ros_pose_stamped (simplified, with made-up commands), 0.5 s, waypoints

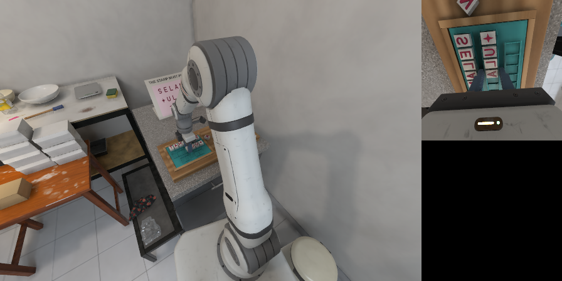R 520 85 61, 0 0 -100, -97 -25 0, 35. Base. Head -17 46. Camera 1 126 637, 66 -20 -72, -29 -96 0
pose: {position: {x: 0.5196, y: 0.0855, z: 0.0609}, orientation: {x: -0.789, y: 0.614, z: 0.000, w: 0.000}}
gripper: {position: 0.0348}
base: {forward: 0.0000, left: 0.0000, turn_left: 0.000}
head: {pan: -0.299, tilt: 0.802}

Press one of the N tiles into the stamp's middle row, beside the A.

pose: {position: {x: 0.5261, y: 0.0721, z: 0.0907}, orientation: {x: -0.813, y: 0.583, z: 0.000, w: 0.001}}
gripper: {position: 0.0338}
base: {forward: -0.0001, left: 0.0000, turn_left: 0.000}
